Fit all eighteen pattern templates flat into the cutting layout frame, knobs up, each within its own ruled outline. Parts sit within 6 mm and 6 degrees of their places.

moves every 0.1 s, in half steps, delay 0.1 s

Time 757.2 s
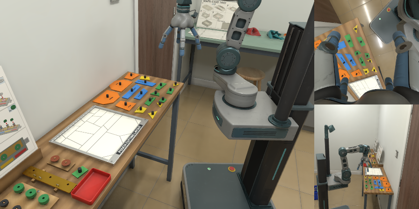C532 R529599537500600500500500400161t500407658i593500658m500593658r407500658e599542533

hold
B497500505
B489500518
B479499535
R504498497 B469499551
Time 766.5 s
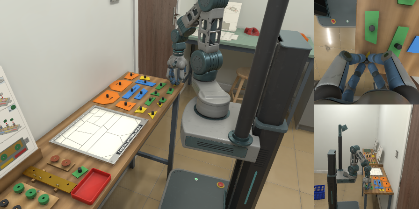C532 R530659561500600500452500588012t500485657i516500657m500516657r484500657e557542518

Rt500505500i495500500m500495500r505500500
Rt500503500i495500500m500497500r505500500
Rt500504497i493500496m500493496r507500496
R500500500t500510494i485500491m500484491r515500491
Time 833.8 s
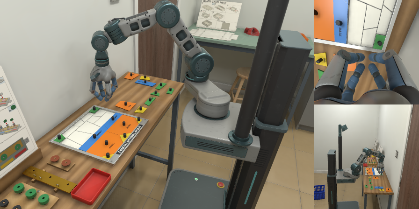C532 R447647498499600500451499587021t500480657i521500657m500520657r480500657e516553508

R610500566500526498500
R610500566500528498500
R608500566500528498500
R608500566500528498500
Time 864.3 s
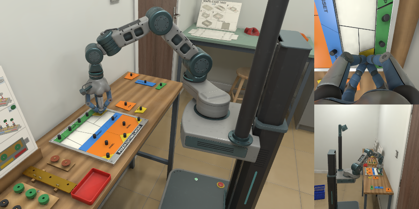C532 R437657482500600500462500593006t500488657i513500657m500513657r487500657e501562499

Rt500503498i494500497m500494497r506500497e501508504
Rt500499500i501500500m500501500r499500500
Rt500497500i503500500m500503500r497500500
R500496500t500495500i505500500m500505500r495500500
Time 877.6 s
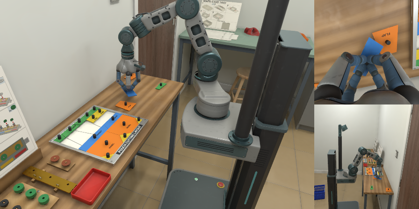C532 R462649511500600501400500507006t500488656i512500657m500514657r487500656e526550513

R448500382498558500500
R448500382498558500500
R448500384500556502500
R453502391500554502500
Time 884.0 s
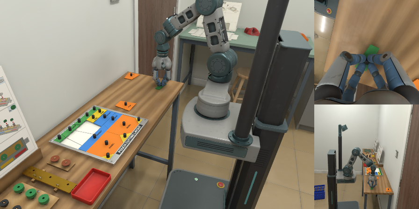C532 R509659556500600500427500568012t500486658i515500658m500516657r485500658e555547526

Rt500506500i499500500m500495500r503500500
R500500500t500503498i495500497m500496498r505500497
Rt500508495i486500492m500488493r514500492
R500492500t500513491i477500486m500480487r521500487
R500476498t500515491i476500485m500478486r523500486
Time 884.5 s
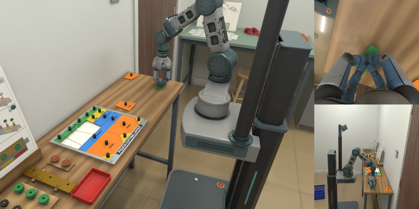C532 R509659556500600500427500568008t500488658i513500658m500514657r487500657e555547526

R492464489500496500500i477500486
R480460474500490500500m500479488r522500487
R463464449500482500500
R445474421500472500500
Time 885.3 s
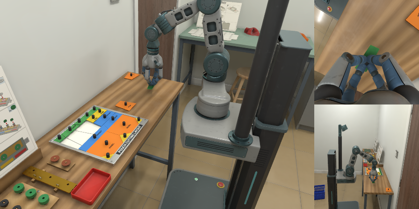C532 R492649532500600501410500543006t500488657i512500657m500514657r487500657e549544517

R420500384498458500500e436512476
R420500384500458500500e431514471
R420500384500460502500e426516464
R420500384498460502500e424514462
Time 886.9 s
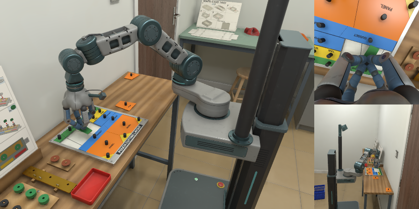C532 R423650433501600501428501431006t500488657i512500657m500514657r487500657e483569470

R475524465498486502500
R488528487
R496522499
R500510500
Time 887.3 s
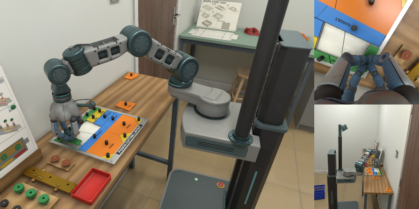C532 R420654429500600500432500427006t500488657i512500657m500514657r487500657e480573466

hold
hold
hold
R500502500
R502504500500502500500
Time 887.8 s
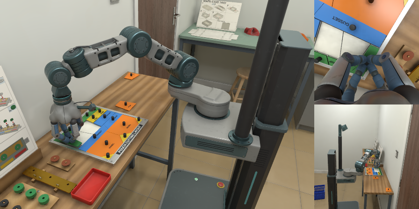C532 R420655429500600500432500427006t500488657i512500657m500514657r487500657e480573466

R502510500
R500512500
R497510496
R497504494
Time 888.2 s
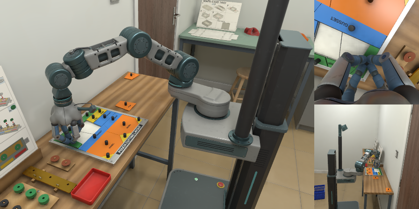C532 R420657428500600500431500427006t500488657i512500657m500514657r487500657e479574465

hold
hold
Rt500507497i488500494m500489494r512500494
R501498496t500501500i499500500m500500499r501500500
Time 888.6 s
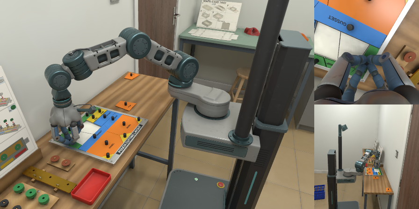C532 R420657428500600500431500427007t500488657i512500657m500514657r487500657e479574465

R499496496t500498500i502500500m500502500r498500500
Rt500496500i504500500m500504500r496500500
R500498498t500493499i507500499m500506500r494500499
R500496500t500492499i507500499r494500499
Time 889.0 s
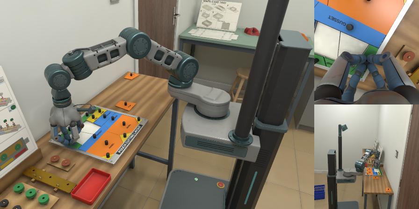C532 R420657427500600500431500427017t500482657i517500657m500519657r482500657e479574465

R500494500t500495500i505500500m500503501
R500492502i502500500m500501500r498500500
R500488502
R503480506t500501500
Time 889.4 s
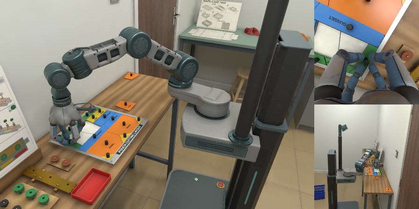C532 R420655428500600500431500427023t500479657i521500657m500521657r479500657e479573465

R511470519r501500500
R523464539500498500500
R540468569e544464557
R555478593500496500500e558460573
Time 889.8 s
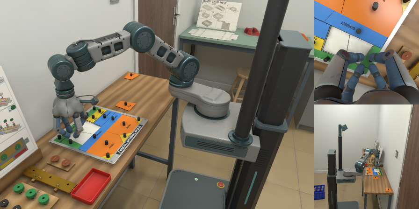C532 R424649435499600500432500427022t500480657i521500657m500521657r480500657e485567472

R563490611e570460583
R568496616500496498500
R570500618500496498500
R570500618500494498500
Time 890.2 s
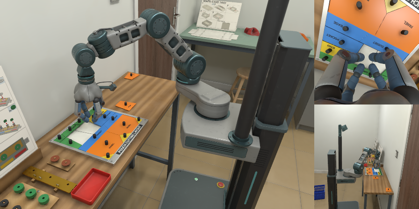C532 R439648459499600500434499425022t500480657i521500657m500521657r480500657e501558489

R570498618
R570498616502496498500
R570500616502496498500
R568500614502496500500
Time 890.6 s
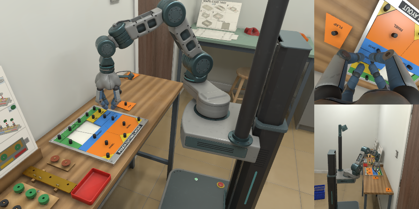C532 R454647483500600500437500423022t500480657i521500657m500521657r480500657e516551502

R558500601500496500500
R547500580
R529500553502498498500
R516500526
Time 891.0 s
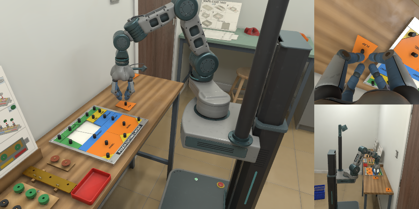C532 R464647501500600500439500421022t500480657i521500657m500521657r480500657e527548510

R505500509
hold
hold
hold
R500516500
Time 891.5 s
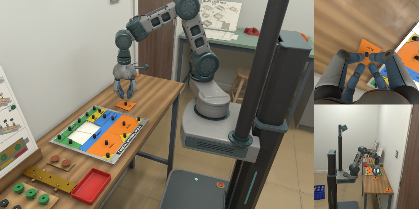C532 R465647502500600500439500421022t500480657i521500657m500521657r480500657e528548510

R500534500
R500546500
R500546500t500504500i495500500m500496500r504500500e482518500
R500534500
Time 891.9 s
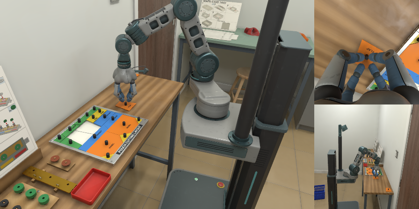C532 R465655502500600500439500421022t500480657i521500657m500521657r480500657e524551509

R500522500t500504500
R500510500t500504500i495500500m500496500r504500500
Rt500504500i495500500m500496500r504500500
Rt500504500i495500500m500496500r504500500
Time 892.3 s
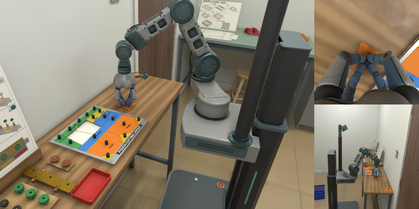C532 R465659502500600500439500421012t500485657i515500657m500516657r484500657e523552509

Rt500505500i499500500m500498500r499500500
Rt500504497i492500495m500493496r507500496
R500492500t500509494i484500490m500484491r516500491
R498476498t500511492i480500488m500480488r520500488
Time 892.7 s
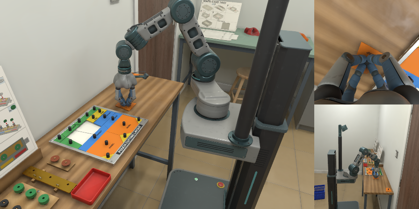C532 R465659502500600500439500421008t500487657i513500657m500515657r485500657e523551509

R493464491t500509495i485500492m500485492r515500492
R485460476t500508496
R471464451i485500492m500485492
R456472425i484500491m500484491r515500492
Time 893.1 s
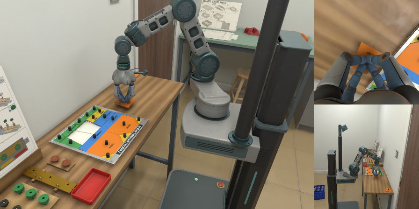C532 R463651498500600500439500421007t500488656i512500657m500514657r486500656e524550508

R443486407t500509495r516500491
R435494396
R435500392i483500490m500483490
R435500390t500510495r517500491e432536443
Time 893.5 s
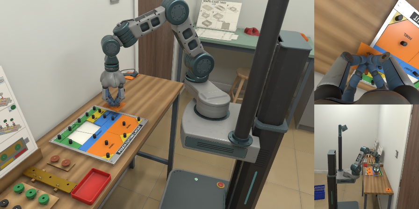C532 R450648479500600500438501421007t500488656i512500657m500514657r486500656e510553498

R435500390i482500490m500482490e435538440
R435500392t500511494i480500488m500480488r519500489
R435502394t500512493i479500487m500479487r520500488
R438504397
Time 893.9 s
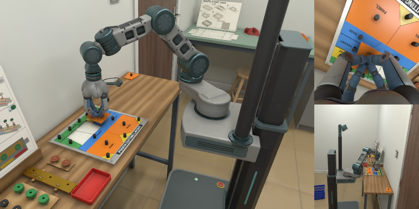C532 R436648456501600501439501421007t500488656i512500657m500514657r487500656e496561484

R450508416
R464518440
R477526467
R490528485
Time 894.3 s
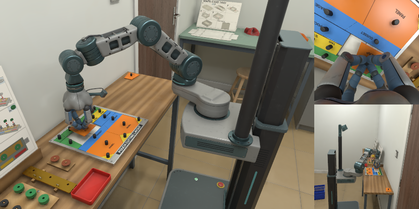C532 R427651440501600501439501421007t500488656i512500657m500514657r487500656e486567474

R497522496
hold
hold
R500500500
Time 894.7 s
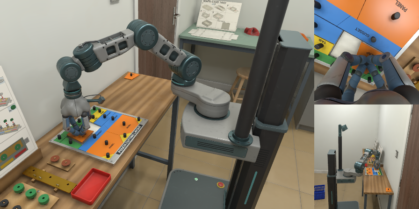C532 R426655439500600500439500421007t500488656i512500657m500514657r487500656e486568474

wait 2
R500502500
R502504500
R502508500
R500510500
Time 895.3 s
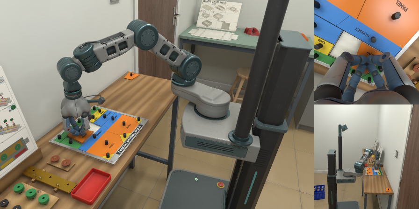C532 R426656439500600500439500421007t500488656i512500657m500514657r487500656e486569473

R497508496
R497504494t500509495i484500491m500484490r516500491
R499502494t500503498i495500497m500494497r505500497
R500502498t500499500i501500500m500501500r499500500
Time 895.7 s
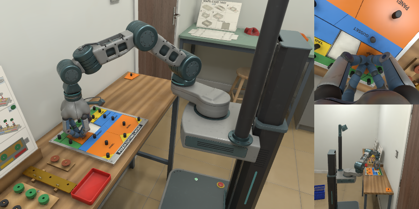C532 R426657438500600500439500421007t500488656i512500657m500514657r486500656e485570473

R500498500t500497500i503500500m500503500r497500500
R500496500t500496500i504500500m500505500r496500500
R500496500
Ri504500500m500502500
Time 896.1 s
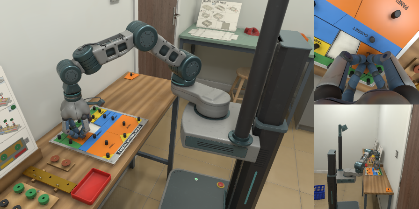C532 R426657438500600500439500421014t500484656i515500657m500517657r483500657e485569473

Rt500497500i504500500m500501500r498500500
Rt500497501m500501501r498500501
hold
R500492502
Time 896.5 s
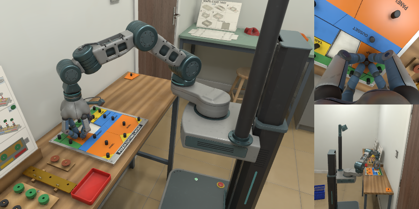C532 R426657438500600500439500421019t500481657i519500657m500519657r481500657e485569473

R500478502m500501500
R504466512t500499500i501500501
R508462527500502500500
R514466559500506500500
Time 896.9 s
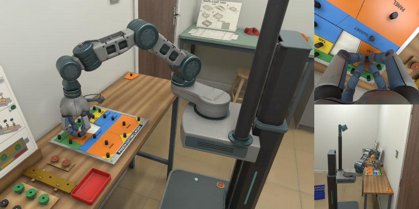C532 R426651441500600500438500421022t500480657i521500657m500520657r480500658e487566475

R522474588500510500500e538474559
R527484611500512500500e544476571
R531494623500512498500e542478573
R533500627500512498500e544480573
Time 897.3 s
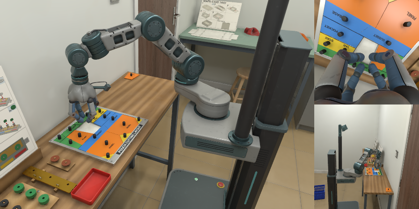C532 R431647459499600500433500426022t500479657i521500658m500520657r480500658e496561489

R534500629500512500500
R534498629500514500500
R532500629500514500500
R532500629500514498500
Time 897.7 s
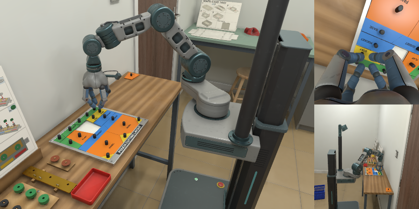C532 R438647486499600500426499432022t500479657i521500658m500520657r480500658e506557503

R532500629500512498500
R534500629502512500500
R534500629502514500500
R532498629500514500500
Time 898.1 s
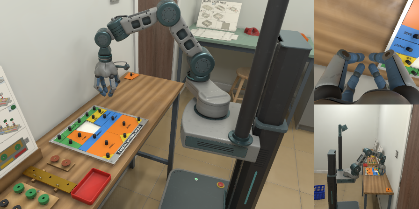C532 R445647513500600500420500439022t500479657i521500658m500520657r480500658e513555514

R531500627500514500500e523506551
R531500627502512500500e523510549
R534500629502512500500e519510550
R532500629500514500500e515512552
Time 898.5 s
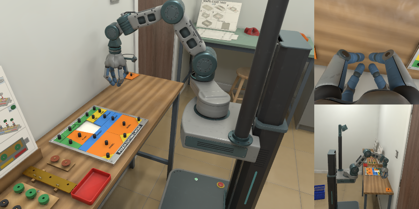C532 R452647539500600500415500447022t500479657i521500658m500520657r480500658e518556525

R532500629500514500500e511516553
R533500627502514500500e509522553
R531500625502512500500e505524554
R530500617500512500500
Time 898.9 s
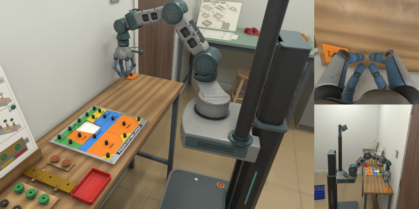C532 R459647566500600500410500456022t500479657i521500658m500520657r480500658e520560537

R526502599500510500500
R518502570502508500500
R509500539
R502500518
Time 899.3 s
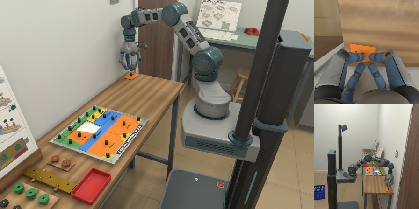C532 R464647585500600499407500462022t500479657i521500658m500520657r480500658e520564544

hold
hold
hold
hold
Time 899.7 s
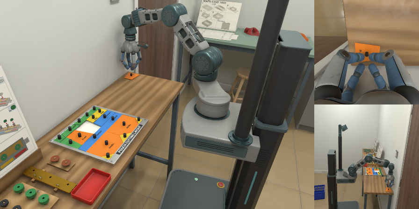C532 R464647586500600500407500462022t500479657i521500658m500520657r480500658e520564544

R500516500
R500534498
R500546498
R502546500t500504500i494500500m500495500r505500500
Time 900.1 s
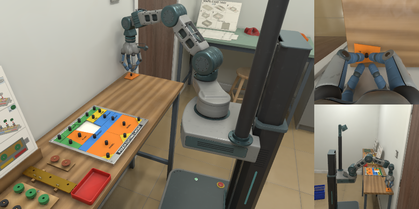C532 R464652586500600500407500462022t500479657i521500658m500520657r480500658e519566545

R502536500
R500522500t500504500i494500500m500495500r505500500
Rt500504500i494500499m500495500r505500500
R500502500t500504500i494500499m500495500r505500500
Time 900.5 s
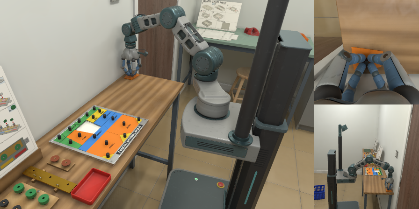C532 R465659586500600500407500462013t500483657i515500658m500516657r485500658e518567546

Rt500504500i499500500m500495500r503500500
Rt500501500i498500499m500498499r502500499
Rt500505497i489500494m500490494r511500494
R500494500t500510494i481500489m500482489r519500489
R500478500t500514491i476500485m500477485r524500485
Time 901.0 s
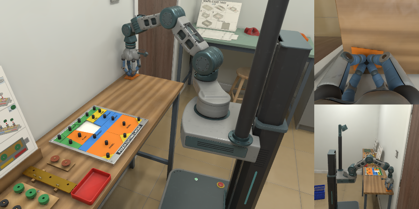C532 R465659586500600500407500462008t500486657i513500658m500513658r487500658e518567545

R496464488500496500500t500513492i477500486m500478486
R492458469500490500500
R484464440500480500500m500479487
R478474410500470500500
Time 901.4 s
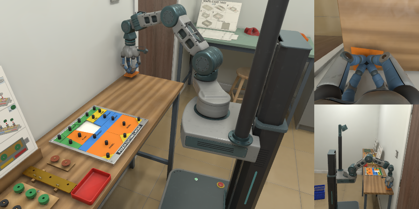C532 R463652582500600500409500458006t500487656i513500657m500512657r487500657e520563541

R473484387500462500500e503478449
R469492373500458500500
R468498367498454500500
R468500365498454498500
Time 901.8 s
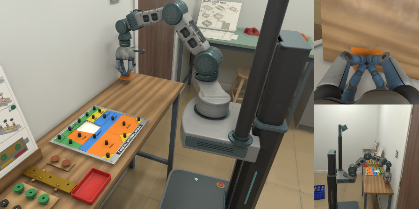C532 R457649558500600501425500434006t500487656i513500657m500512657r487500657e520558530

R466500367500454498500
R468500367500454500500
R468500367498454500500
R468500367498456500500e477504451
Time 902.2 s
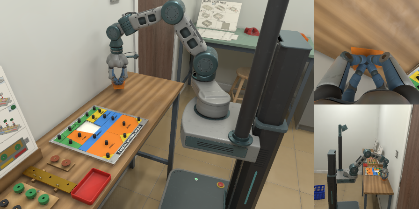C532 R450649530500600500451500413006t500487656i513500657m500512657r487500657e515555518

R466500367500456500500e471508447
R468498367500456500500e468508446
R468500367498454500500
R468500367498454500500
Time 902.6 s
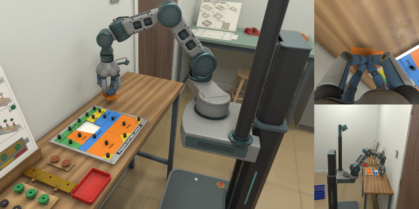C532 R443649502500600500481500402006t500487656i513500657m500512657r487500657e509557507

R466500367500454500500
R466500367500456500500
R468502371500456500500
R471502377498458500500
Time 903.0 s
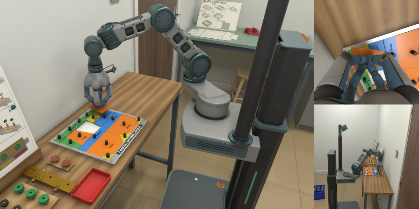C532 R435649471500600500518500402006t500487656i513500657m500512657r487500657e499560494

R474508397498466500500e463528447
R482518428500476500500
R490524459500484502500
R496528482
